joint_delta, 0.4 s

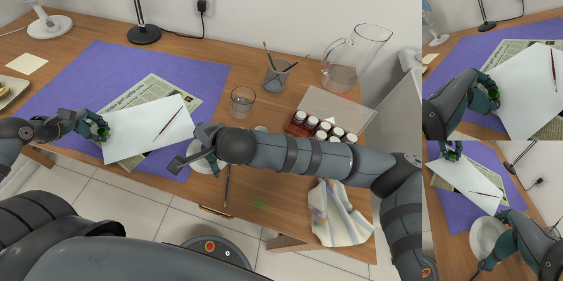R joints 69 12 -89 115 37 -77 62, 345 115 820, 0 -1 -100, 74 67 -1, 96, tips 15 -18 120, 21 111 122, 4 110 123, -12 107 121, -28 103 103. L joints -48 49 46 108 68 -49 23, 325 454 785, 17 -30 -94, -87 -50 0, 23, tips 15 -27 125, 24 -64 126, 7 -65 126, -10 -41 61, -21 -40 55. Torso joints 656. Camera 118 25 1282, 50 17 -85, 32 -95 0

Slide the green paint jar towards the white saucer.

Rt499507502i499493503m500496501r501494502l500500500 L520445478595320453710486t501492499i499503499m500504499r500501500l500500500
